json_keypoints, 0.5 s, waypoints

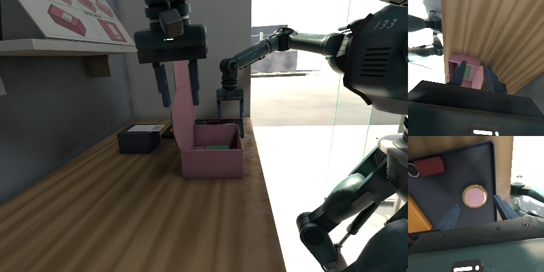R 477 -306 55, -1 0 -100, -100 -5 1, 79. L 554 261 232, -2 -21 -98, 100 5 -3, 44. Base. Camera 453 685 303, 14 -94 -32, -99 -13 -5
{"right": {"points": [478.2, -306.3, 175.1, 526.2, -303.8, 54.4, 427.0, -308.3, 55.7]}, "left": {"points": [556.0, 286.0, 349.5, 585.7, 262.4, 231.3, 522.2, 259.5, 233.0]}, "base": [0.0, 0.0, 0.000]}

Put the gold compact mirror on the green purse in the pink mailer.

{"right": {"points": [479.1, -307.3, 168.5, 519.2, -334.7, 48.0, 436.6, -279.6, 48.9]}, "left": {"points": [555.9, 285.9, 349.9, 585.5, 262.2, 231.7, 522.0, 259.4, 233.5]}, "base": [-0.1, 0.0, 0.000]}
